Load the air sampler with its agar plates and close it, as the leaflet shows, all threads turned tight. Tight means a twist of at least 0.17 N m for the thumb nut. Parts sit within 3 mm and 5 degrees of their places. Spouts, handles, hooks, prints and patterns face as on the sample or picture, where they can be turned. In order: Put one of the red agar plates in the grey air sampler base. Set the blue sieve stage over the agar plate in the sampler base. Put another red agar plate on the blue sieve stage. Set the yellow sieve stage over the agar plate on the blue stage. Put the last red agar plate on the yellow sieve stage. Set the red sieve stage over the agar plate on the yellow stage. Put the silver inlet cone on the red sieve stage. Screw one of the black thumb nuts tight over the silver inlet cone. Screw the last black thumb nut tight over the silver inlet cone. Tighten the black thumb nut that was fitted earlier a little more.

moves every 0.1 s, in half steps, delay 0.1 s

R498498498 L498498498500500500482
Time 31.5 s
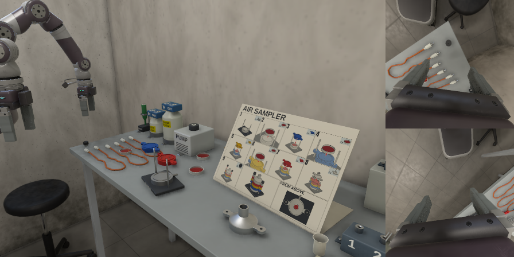C518 R372566450499600500497500600094e327457440 L370588594500600500498500600094e341475565

L498492498
L498480498
L498464498
L498450498
L498452498
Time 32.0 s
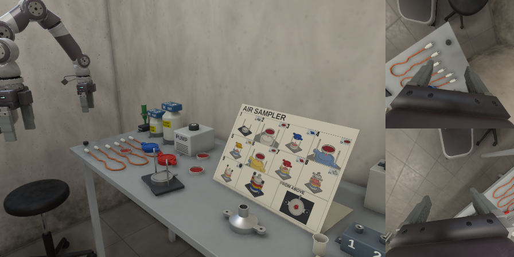C518 R372566450499600500497500600094e327457440 L370583594500600500498500600076e339473563

L498462498
L498480498
hold
hold
L498498498
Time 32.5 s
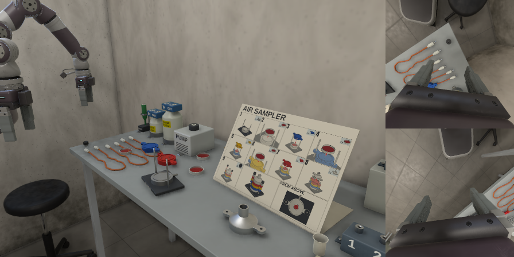C518 R372566450499600500497500600094e327457440 L370577594500600500498500600076e336469560

R498500498
B502500500
B509499500
B518498500
L506500498 B527496500
B536495500
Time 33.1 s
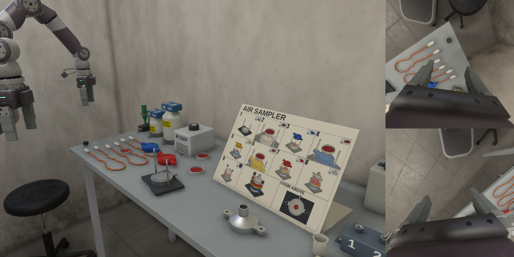C518 R374566449500600500497500600094e330457440 L373577594501600500498500600076e340469560

B544494500
B550493499
B556493499
B561492500
B565492500
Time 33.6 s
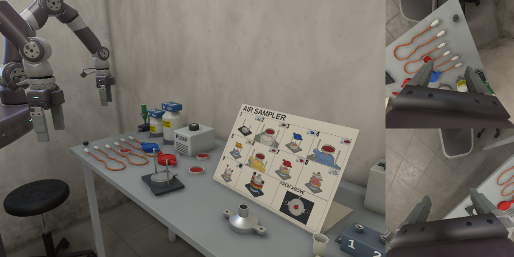C518 R399566446499600500497500600094e354457437 L398577591500600500498500600076e364469557

B568491500
B569491499
B570491499
B568491499
B565491500
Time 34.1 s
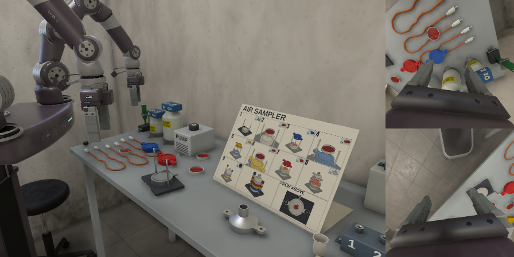C518 R435567442499600500498500600094e390457433 L434577586500600500499500600076e400469553

B561492500
B557493500
B552493500
B545494500
B537495499
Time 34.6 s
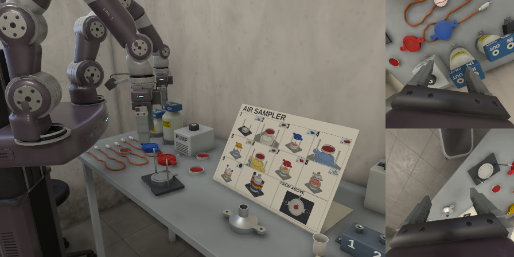C518 R467567439499600500498500600094e422457430 L466577583500600500499500600076e432469550

B528496499
B520497500
B510499500
hold
hold
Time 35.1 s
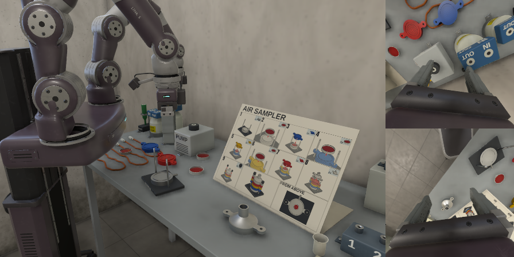C518 R481567437499600500498500600094e435457428 L480577581500600500499500600076e445469548

hold
hold
hold
hold
hold
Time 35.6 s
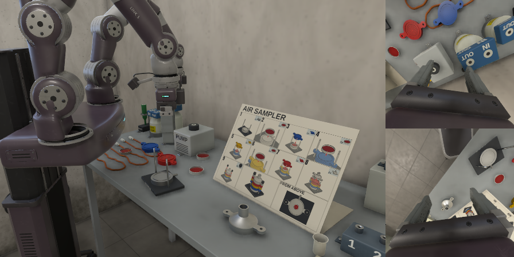C518 R480567437499600500498500600094e435457428 L480577581500600500499500600076e445469548

hold
R498506506500500500482 L486496494
R503516518 L472496491500502500500
R509532540500500498500 L445494484500504500500
R512546560 L423494477500506500500
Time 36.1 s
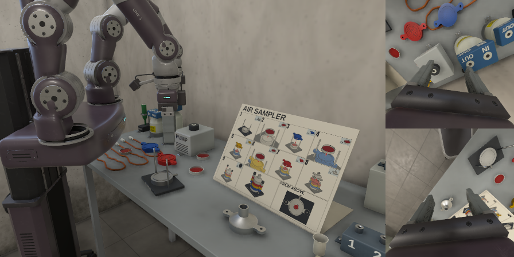C518 R481568439499600500498500600076e437458429 L477577581500600500499500600076e444468548

R515556574 L409508471500506500500
R517564579 L405524471500508500500
R519566583 L411548473
R519566585 L417566477498506502500
R519566585 L421578477498506502500
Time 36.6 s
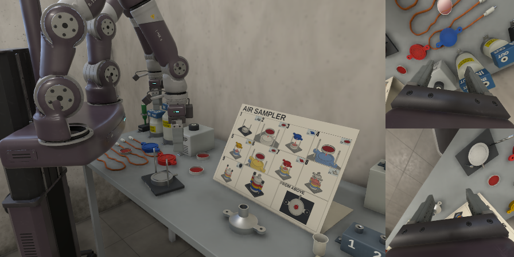C518 R486583458499600499498501600076e453467442 L455582575501600500505500600076e434465545

R517566585 L423582477500506502500
R517566585504500498500 L425582477502506502500
R517566583 L423580475502506502500
R517566583e517538535 L423580475500506500500e468570561
R517566583e526574563 L427580474500506500500
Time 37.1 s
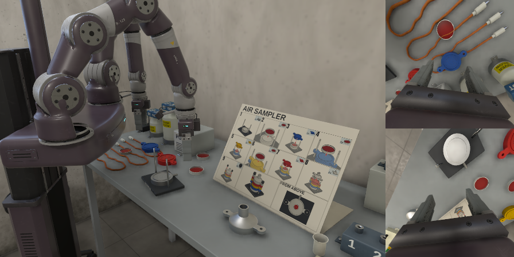C518 R491601480500600499498501600076e463483459 L435604570500600500510500599076e431477560

R519568585 L431574478
R519566583 L437566480502504500500
R517562575 L453550484
R516552567 L470530489
R512538548 L486514492500502502500
